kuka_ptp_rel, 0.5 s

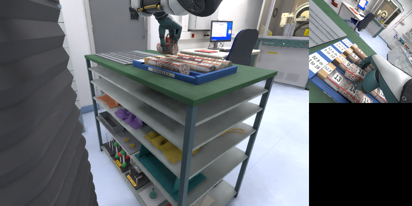R joints -17 53 118 9 -79 76, 375 -487 985, 5 -6 -100, 63 -77 8, 42, tips 15 18 124, 24 75 125, 7 75 125, -10 43 56, -22 42 51. Torso joints 454. Base. Camera -367 -296 1060, 90 -16 -41, -17 -99 1

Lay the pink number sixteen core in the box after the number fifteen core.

PTP_REL {A1 1.34, A2 -1.29, A3 -0.80, A4 -0.23, A5 -0.39, A6 -1.67}
GRIP(27.4)
SET_base({forward -83.4, left -8.0, turn_left -7.87})
